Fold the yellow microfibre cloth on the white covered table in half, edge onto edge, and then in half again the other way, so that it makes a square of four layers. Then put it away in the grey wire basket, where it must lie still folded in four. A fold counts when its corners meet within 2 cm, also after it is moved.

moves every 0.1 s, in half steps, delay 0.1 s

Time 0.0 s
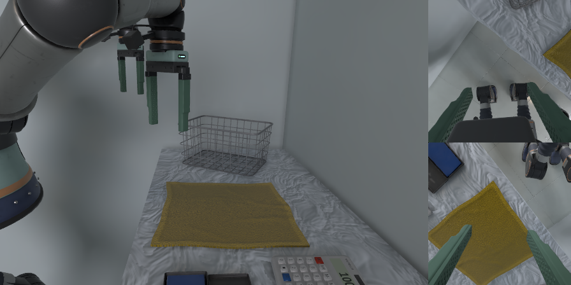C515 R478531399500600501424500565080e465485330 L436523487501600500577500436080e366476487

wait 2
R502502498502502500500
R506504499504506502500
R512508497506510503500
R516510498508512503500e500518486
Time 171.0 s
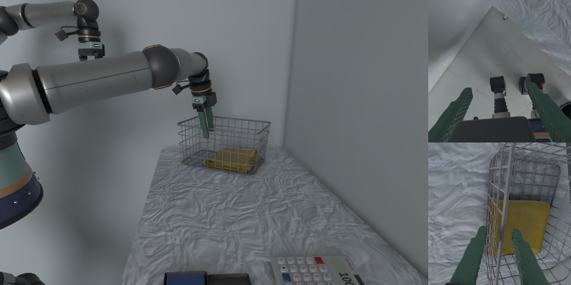C515 R498556494518595526536469588036e471502409 L404523491501600500577500436080e334472501

R491460489498500500507
R490444485
R486440478500500500506
R480442462
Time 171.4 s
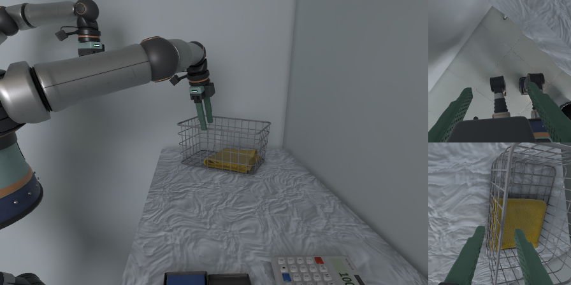C515 R495545490518595525536470588049e472496405 L404523491501600500577500436080e334472501

R474450447500500500506
R469458432
R465466422500500502507e519472420
R463472417
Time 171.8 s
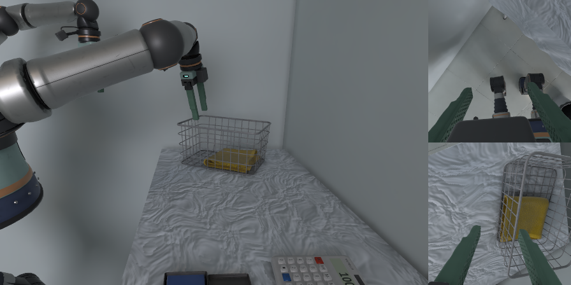C515 R489536476518595526536469588062e476490390 L404523491501600500577500436080e334472501

R465474422
R471480438
R481488458
R490494479
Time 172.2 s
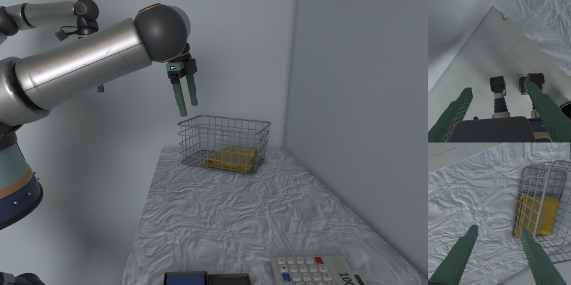C515 R483531462518595526536469588062e479488377 L404523491501600500577500436080e334472501

R497498494498500500503
hold
hold
hold
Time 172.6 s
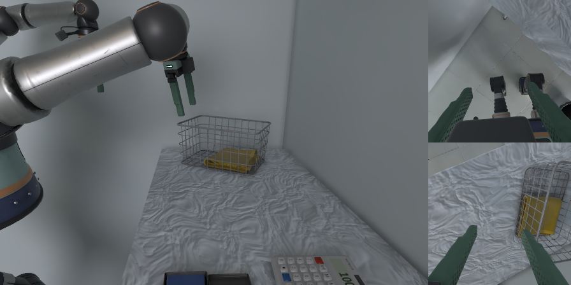C515 R482531462518595525536470588065e478488377 L404523491501600500577500436080e334472501

hold
hold
hold
hold
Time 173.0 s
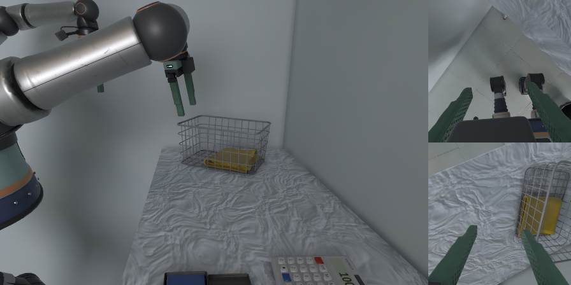C515 R482531462518595525536470588065e478488377 L404523491501600500577500436080e334472501

hold
hold
hold
hold
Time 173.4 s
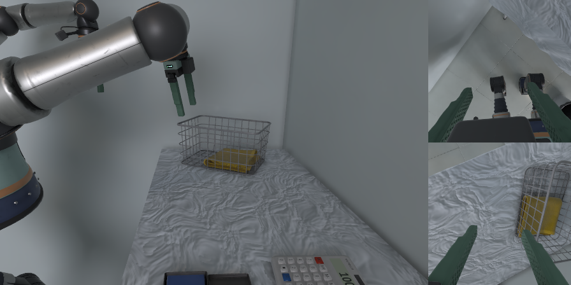C515 R482531462518595525536470588065e479488377 L404523491501600500577500436080e334472501

hold
hold
hold
hold
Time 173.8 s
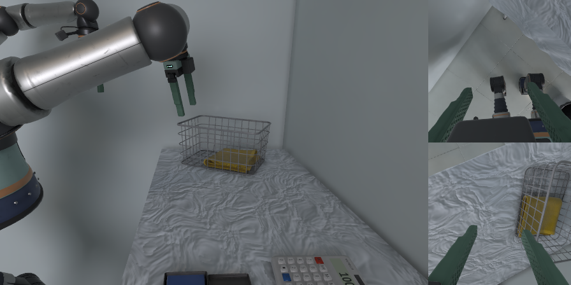C515 R482531462518595525536470588065e479488377 L404523491501600500577500436080e334472501

hold
hold
hold
hold
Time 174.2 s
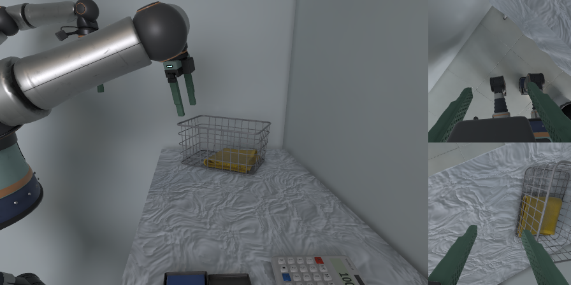C515 R482531462518595525536470588065e478488377 L404523491501600500577500436080e334472501

done
